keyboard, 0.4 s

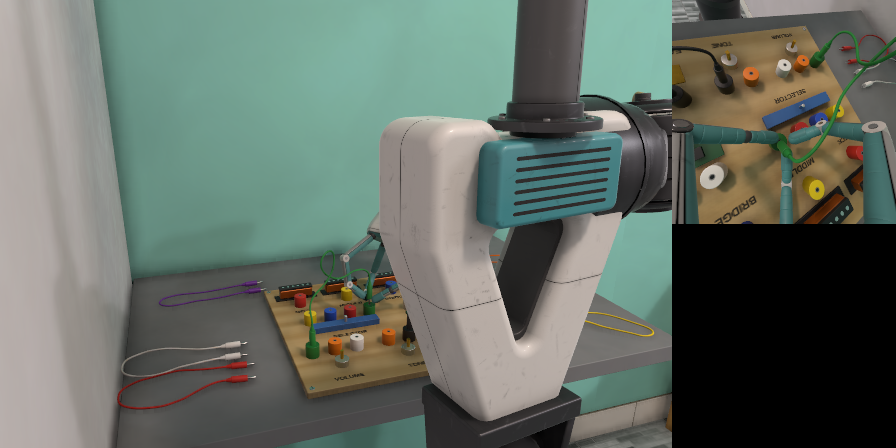R 51 490 945, -31 84 -45, -82 0 57, 16, tips 0 -15 168, 11 7 167, -10 10 167. Base. Camera 516, 0 31 95, 100 1 0

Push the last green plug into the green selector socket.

> d5 r6 w5 i13 l9 thumb 0 2 -1 middle 0 -3 0
